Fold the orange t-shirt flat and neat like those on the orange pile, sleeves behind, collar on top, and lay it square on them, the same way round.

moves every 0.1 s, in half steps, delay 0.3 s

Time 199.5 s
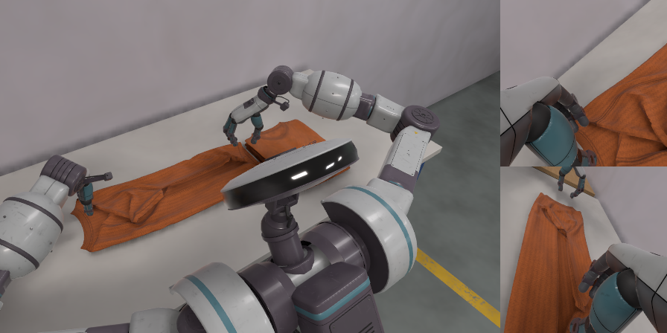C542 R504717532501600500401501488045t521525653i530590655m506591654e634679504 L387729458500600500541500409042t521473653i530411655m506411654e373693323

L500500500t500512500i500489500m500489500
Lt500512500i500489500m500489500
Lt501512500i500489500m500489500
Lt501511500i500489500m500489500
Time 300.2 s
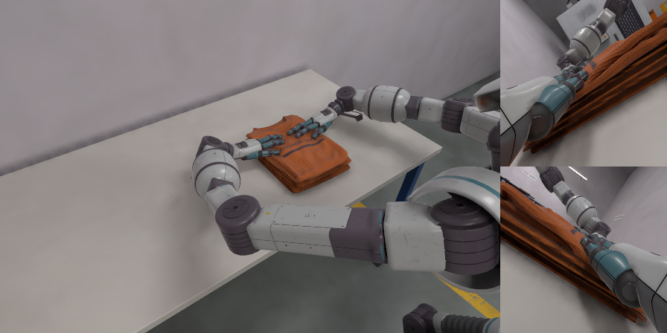C542 R571756581460587471430450449036t572628592i538678617m507690626e693693550 L519757543537589527429546447036t575373592i537322619m506310625e504693414

hold
R500500500 L500500500
R500490500 L500488500i501501501
R501476498 L501476498
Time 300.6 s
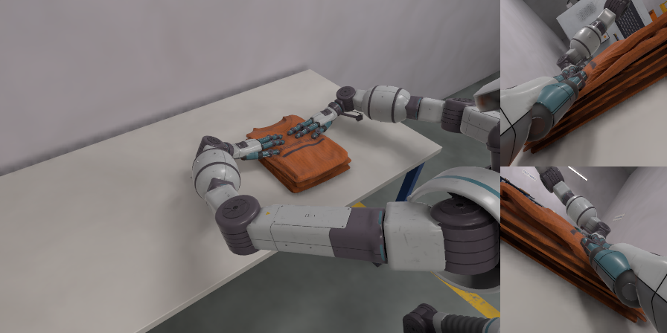C542 R571756581460587471430450449035t572628592i538677620m507690626e694694550 L519757543537589527429546447035t572372592i537323619m506310625e504693414

R503466495i500500501 L503464495
R507462490t501500500i500501500 L506462492t501500500i500499500
R510462485i500501499e526480508 L512462486i499499500
R513466480500498500500i500502497 L516468480t501500500
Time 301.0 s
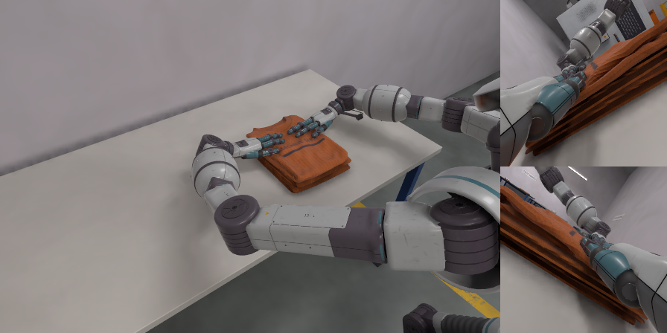C542 R571754581460587471430451449035t572628592i538676621m507689626e695693550 L519755543537589527429546447035t571372592i538324620m506310625e504692414

R519472472 L521474473e483484464
R524478465500500500500t501500500i500502498 L522480467501502498500e484486460
R529484461 L527486460
R532492459t498501500i500502497 L532492456
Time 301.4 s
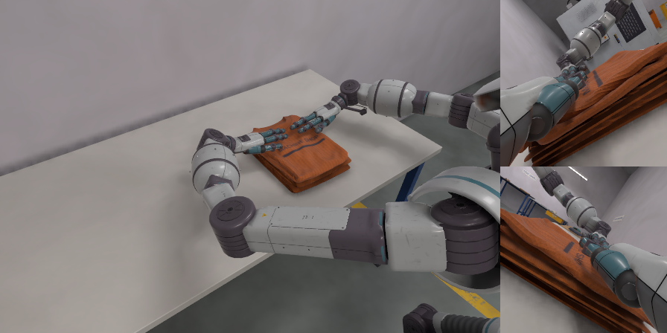C542 R573746578460587471430451449035t574628592i537676622m507689626e700689551 L521747540537589527428545447035t572372592i538323620m506310625e501689409

R535500456i500502497 L533498455500500500500
R533504455500498500500t496502500i500501499e551494493 L532504456e491498453
R531508458i500499500e543494493 L531508458e491498456
R527508463e537496491 L527508463501502498500e494500462
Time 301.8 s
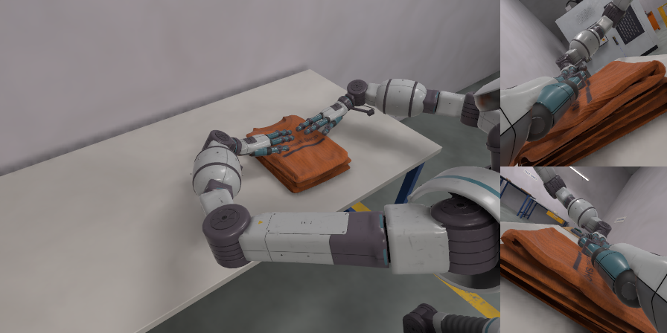C542 R579743571461587472429452449036t575627592i537677620m507689626e711687551 L527744532537589527428546448035t572372592i537323620m506310625e498687399

R517508478t498501500i500499501 L516508477
Rt501499500
hold
Rt497501500
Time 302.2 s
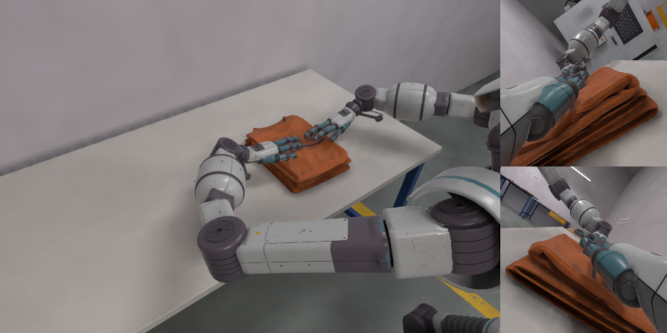C542 R585744562461588472430452448035t572628592i537677620m507689626e720686549 L533745524537589527428546448035t572372592i537323620m506310625e496687390

R500500500t493503500 L500500500
Rt495502500
Rt501500500
hold
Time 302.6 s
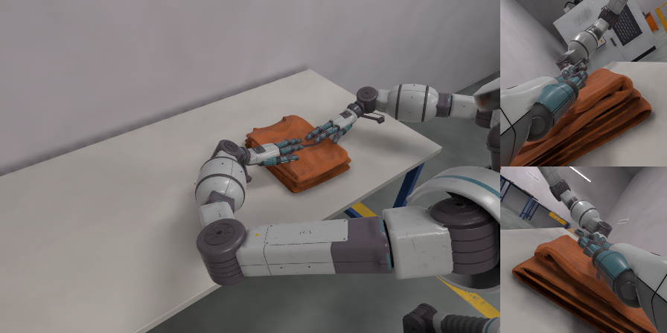C542 R586744561461587471430452448037t575627592i537677619m507689626e721686549 L534746523537589527428546448035t572372592i537323620m506310625e496687389

R500500500
hold
hold
R510500490 L508502488
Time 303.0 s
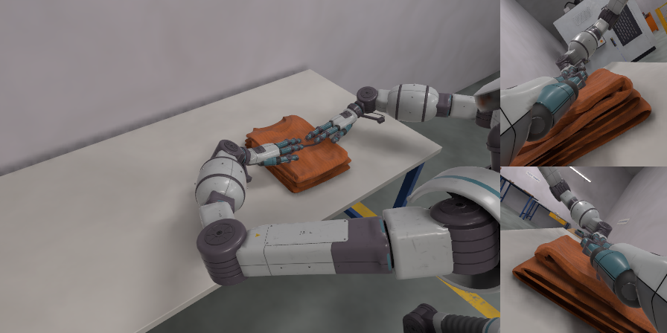C542 R586744561461587471430452448035t573628592i537677620m507689626e721686549 L534745523537589527428546448035t572372592i537323620m506310625e496687389

R516502480 L516504480
R523506470 L523506470
R526506465 L526504465
R528508459499500502500e538494490 L527506460e495494461
R530506460 L530508460500498500500
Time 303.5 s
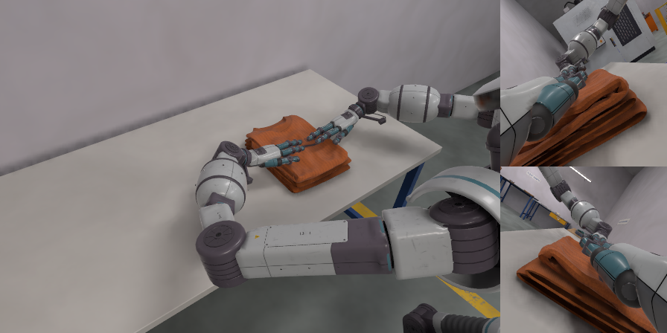C542 R588744559461588471430452448035t573628592i537677620m507689626e724686548 L535746521537589527428546448035t572372592i537323620m506310625e496688387

R530506460 L528508459
R527506463 L529508461
R522506467497500501500 L521506469
R520506475 L520504475
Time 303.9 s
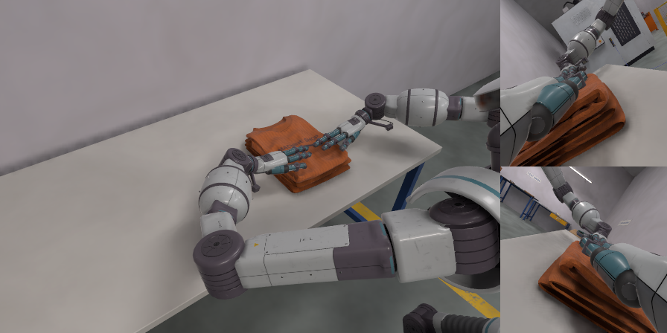C542 R593746551460587472430451448035t573628592i537677620m507689626e731685546 L541747513537589527428546448035t572372592i537323620m506310625e495687380

R510504485 L510504485
R503500495500500500500
R500500500 L500500500
hold
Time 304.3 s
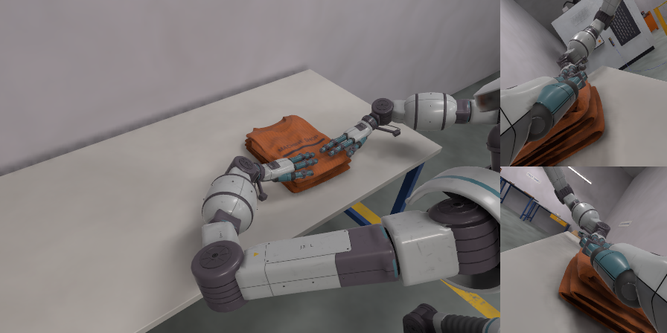C542 R598747545460587471430451449035t573628592i537677620m507689626e738685543 L546748506537589528428546447035t572372592i537323620m506310625e495687373

hold
hold
R500502500 L500502500e498494503
R500508500 L500508500
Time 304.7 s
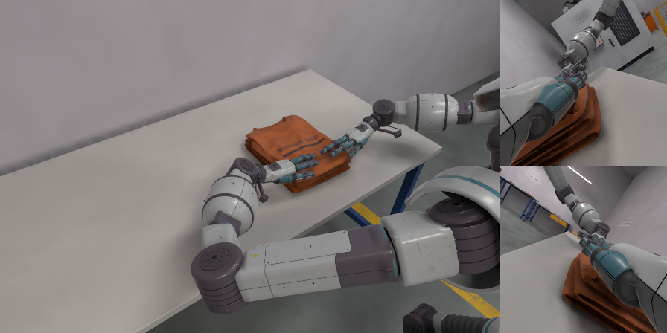C542 R598747544460587471430451449035t573628592i537677620m507689626e738685543 L546749506537589528428546447035t572372592i537323620m506310625e495687372

R500512500 L500510500
R500512500 L502514501
R500512500e496498502 L500512500
R500512500 L500512500
R500512500 L498510499
